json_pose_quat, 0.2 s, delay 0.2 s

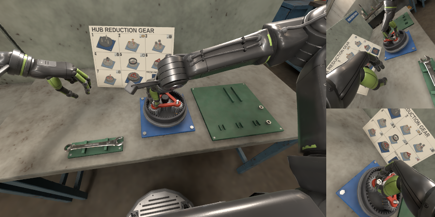R 450 -33 108, -1 0 -100, 97 26 -1, 11, tips 15 33 124, 24 58 125, 6 59 126, -10 43 56, -22 42 51. L 478 222 171, 6 -17 -98, -34 93 -18, 26, tips 15 -26 124, 23 -67 126, 6 -67 125, -10 -40 66, -21 -39 59. Base. Head -9 50. Camera 98 -11 489, 63 -10 -77, -16 -99 0
{"right": {"position": [0.450, -0.033, 0.108], "rotation": [0.006, -0.610, -0.792, 0.003], "gripper": 0.011, "thumb": [0.015, 0.033, 0.124], "index": [0.024, 0.058, 0.125], "middle": [0.006, 0.059, 0.126], "ring": [-0.010, 0.043, 0.056], "little": [-0.022, 0.042, 0.051]}, "left": {"position": [0.478, 0.222, 0.171], "rotation": [0.014, -0.172, 0.981, -0.088], "gripper": 0.026, "thumb": [0.015, -0.026, 0.124], "index": [0.023, -0.067, 0.126], "middle": [0.006, -0.067, 0.125], "ring": [-0.010, -0.040, 0.066], "little": [-0.021, -0.039, 0.059]}, "base": [0.000, 0.000, 0.000], "head": [-0.157, 0.874]}

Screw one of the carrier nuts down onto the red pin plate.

{"right": {"position": [0.451, -0.033, 0.107], "rotation": [0.001, -0.888, -0.460, 0.004], "gripper": 0.000, "thumb": [0.015, 0.043, 0.121], "index": [0.022, 0.053, 0.123], "middle": [0.006, 0.052, 0.124], "little": [-0.021, 0.042, 0.051]}, "left": {"position": [0.479, 0.223, 0.170], "rotation": [0.013, -0.172, 0.981, -0.087], "thumb": [0.015, -0.027, 0.124], "middle": [0.006, -0.068, 0.125], "ring": [-0.010, -0.040, 0.065]}}
